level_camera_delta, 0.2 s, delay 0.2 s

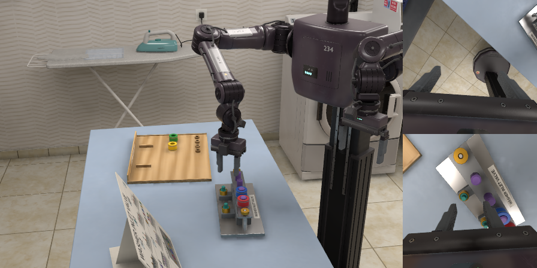R 77 871 1601, 0 100 -1, 88 0 -47, 50. L 431 665 1316, 0 100 0, -67 0 74, 110. Base. Camera 1861, -1 42 91, 100 2 0

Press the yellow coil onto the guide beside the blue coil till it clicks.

R455506587501486500500 L500500500 B500500500
